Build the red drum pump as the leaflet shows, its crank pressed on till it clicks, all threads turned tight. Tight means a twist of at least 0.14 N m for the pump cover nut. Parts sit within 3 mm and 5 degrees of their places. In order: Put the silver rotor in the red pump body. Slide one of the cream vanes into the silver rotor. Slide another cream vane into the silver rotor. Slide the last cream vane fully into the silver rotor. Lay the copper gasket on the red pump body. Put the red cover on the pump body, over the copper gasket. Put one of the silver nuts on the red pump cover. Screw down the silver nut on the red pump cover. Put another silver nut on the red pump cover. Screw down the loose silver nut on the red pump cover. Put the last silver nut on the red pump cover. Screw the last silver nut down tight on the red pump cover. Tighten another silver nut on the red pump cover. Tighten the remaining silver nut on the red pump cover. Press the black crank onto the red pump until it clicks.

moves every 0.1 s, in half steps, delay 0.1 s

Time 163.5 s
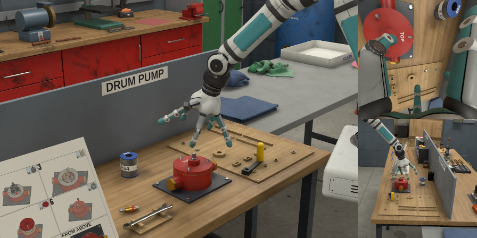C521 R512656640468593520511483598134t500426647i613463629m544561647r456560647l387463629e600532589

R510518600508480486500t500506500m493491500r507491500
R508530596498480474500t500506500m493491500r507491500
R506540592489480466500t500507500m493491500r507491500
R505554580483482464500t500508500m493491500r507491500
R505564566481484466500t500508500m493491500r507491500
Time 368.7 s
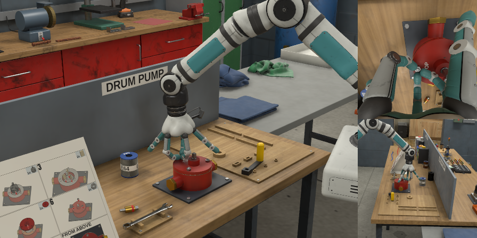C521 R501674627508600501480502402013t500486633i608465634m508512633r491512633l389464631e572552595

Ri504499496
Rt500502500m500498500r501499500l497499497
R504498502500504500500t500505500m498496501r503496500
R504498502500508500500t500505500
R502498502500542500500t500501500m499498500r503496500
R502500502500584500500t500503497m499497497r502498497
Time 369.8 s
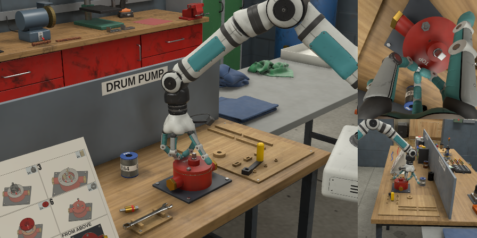C521 R501674628506600494409503460009t500488633i606465635m508510633r493510633l391465633e573552597

R502498502498608500500i497501502r503495496l504502503
R502498502498572500500t500507495i497501502m496494496l505502504
R502498500500528500500t500508494i494502504m496495495r503494495
Rt500507495i494502504m496495496r503495496l501500501
Ri493502504
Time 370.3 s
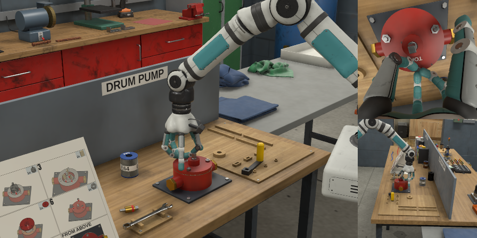C521 R501674627500600491406503533008t500488633i602467638m508510633r493510633l400468640e575550598

Rt500506496i495501503m497496497r502496497l499500500
R502498500500498500500t500502498i500500501m499498499r501498499
R502498500500492500500t500499500i504499498m501500500r500501500l501500501
R502500500500458500500m501501500
R502500500500416500500t500499500r499501500
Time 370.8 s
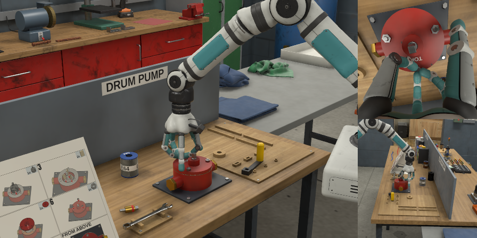C521 R501674627500600491405503531009t500488633i599468641m508510633r493510633l401468640e575550598

R502498500500396500500t500498500i499500500m501502500r499502500
R502498500500390500500t500498500i499500500m501502500r498502500
R502498500500390500500t500498500i505498496l499500499
R502498500500390500500i509497494r499500500l493498495
R502498500500390500500i517494487m499500500l491497493
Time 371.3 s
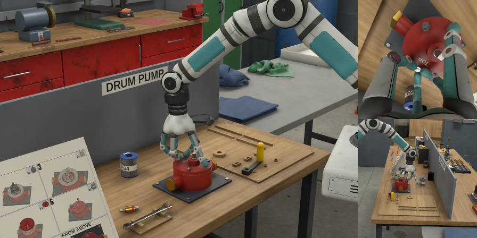C521 R501674627507600495419503441014t500486633i593470644m509512633r491512633l401468640e573552597

R502498500500392502500i515495489r501499500l491497493
R502498500500428502500i508497493m499499499r501500500
R502498500500472500500t500501499i504499497l496499496
Ri505499496l496499496
hold
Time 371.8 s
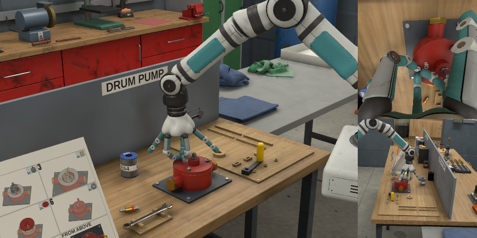C521 R501674627508600501481503402013t500485633i608464633m508512633r492512633l391465633e572552595

Rt500501500i503499497m501499500r501499500l495499496
R504498502500504500500t500504500m498496500r503496500
R504498502500508500500t500505500
R504498502500542500500t500505500m498496500r503495499l497499497
R504500502500584500500t500501499m499499499r501498498
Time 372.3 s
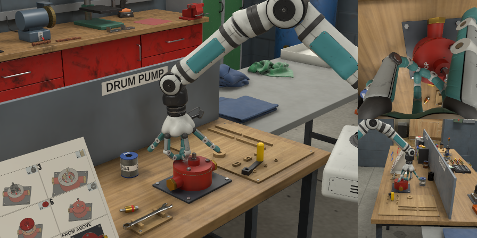C521 R501674627509600500474503403008t500488633i611464631m507510634r493510634l389464631e572552595

R502500502500604500500t500503496i501500499m497497496r502496496l500499500
R504502502500610500500t500506494i497501502m496495494r504494494l503501503
R504500502500612502500t500507494i494502505m495495494r504493494l506502505
R504498502500612500500t500507495i494502505m495495495l508502506
R504498502500610500500i496501503l507502505
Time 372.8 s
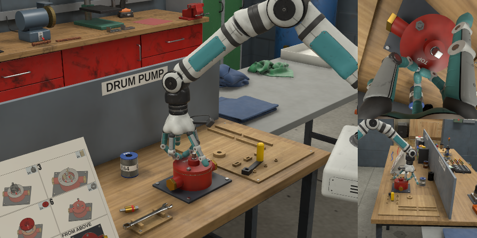C521 R501674627505600493405502470008t500488633i604466637m508510633r493511633l393465634e573552597

R504498502500606500500i498501502l506502505
R504498502498572500500l506502504
R504498502498530500500i499500500l506502504
hold
Ri498500501l504501502
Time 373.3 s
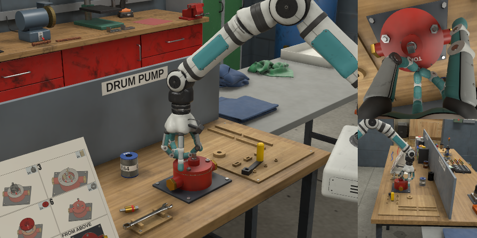C521 R501674627500600491406503533008t500488633i600468640m508510633r493511633l403468641e575550598

Rt500506496i497501502m495496496r503494496
R504498502500496502500t500502498i499501501m498498498r501497498l501500500
R502498502500492502500t500499500i501500500m500501500r500501500l498499499
R502498502500458500500
R502498502502416500500t500499500m501501500r499501500
R502500500500394500500t500498500m501501500r499501500
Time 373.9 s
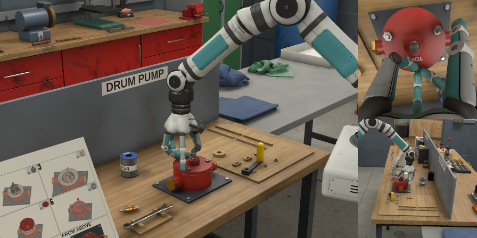C521 R501674628501600491402502520010t500488633i600468640m508511633r493511633l403468642e574551598

R502500498500390500500t500498500i504499497l492498495
R502498498500390500500l489497492
R502498500500390500500
R502498500500390500500i504498497
R502498500500392500500l496499497
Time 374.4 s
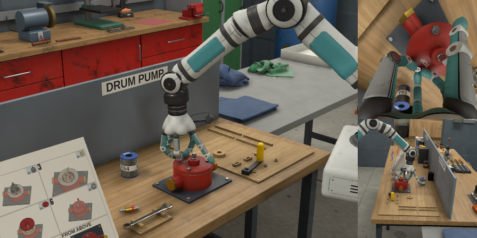C521 R501675628508600496433503426013t500486633i601467639m509511633r492512633l395466636e572552597

R502498500500428500500i504498497l494498495
R502498500500472502500i504499497l493498494
Ri504499497l496499497
Ri504499497m501499500l498499498
Rt500501499i507498494m500498499r501498499l498499498
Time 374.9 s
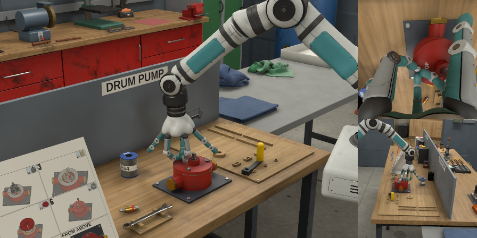C521 R501674627508600501481502402013t500486633i606465635m507512633r492512633l389464631e572552595

R504498502500504500500t500505500m498495500r503495499
R504498502500508500500m498495500
R502498502500542500500t500505500r503495499
R502500502500584500500t500502497m499498497r502498497
R504502502500606500500t500504495i497501502m496496495r503496496l502501502
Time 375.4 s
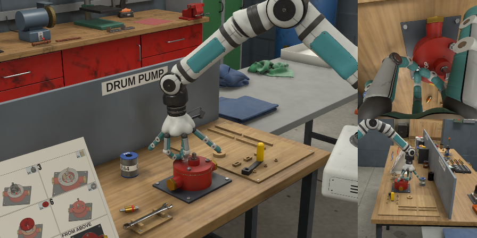C521 R501674627509600500467503406008t500488634i613463629m507510635r493510634l388463630e572552596

R504502502500610500500t500507493i494502505m495494493r504494494l506502505
R504500502500610500500i494502505l507502506
R504498502500610500500i494502505l506502505
R504498502500610500500i494502505m495495494l506502505
R504498502500608502500i494502505l506502505
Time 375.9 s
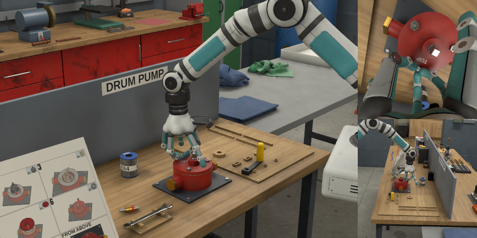C521 R501674627504600493402503480008t500488633i607465634m508510633r493510633l394465635e573552597

R504498502500572502500i494502504l506502504
R502498500498528500500i494502504l503501502
Ri494502504r503494495l502501501
Ri494502504m494495495r503494496l504501502
Rt500506495i496501502m495495495r503495496l504501502
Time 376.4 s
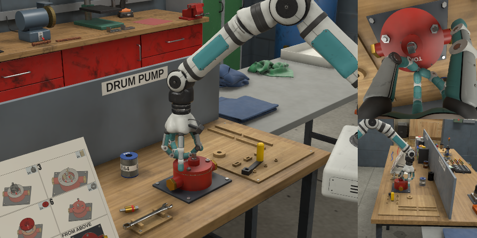C521 R501674627500600491406503533008t500488633i598468641m508510633r493510633l400468640e575550598

R502498502500498500500t500503498i500500499m498498498r501498499l501500500
R502498502500494500500t500499500i504499498m501500500r501500500l497499498
R502498502500458500500r500501500
R502498502500416502500t500499500m501501500r499501500
R502500500500394502500t500498500i502499498m501502500r498502500l497499498
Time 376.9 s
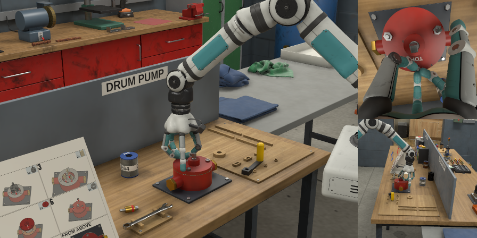C521 R501674628501600491402503519009t500487633i599468641m508510633r493510633l401468640e574551598

R502498498500390500500i503499497l496499498
R502498498500390500500i503499498l497499498
R502498500502390500500i506498495l495498496
R502498500502390500500i508497494l493498495
R502498500500392500500i507497493l492497493
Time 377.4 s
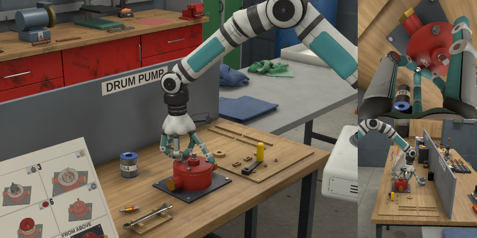C521 R501675628508600497433503426013t500485633i603467638m509512633r491512633l397466638e572552597

R502498500500428500500i507497493l493498494
R502498500500472500500i507498494
Ri507498493
Ri506498494m501498500
Rt500502500i503499497m500497500r501499500l499500499
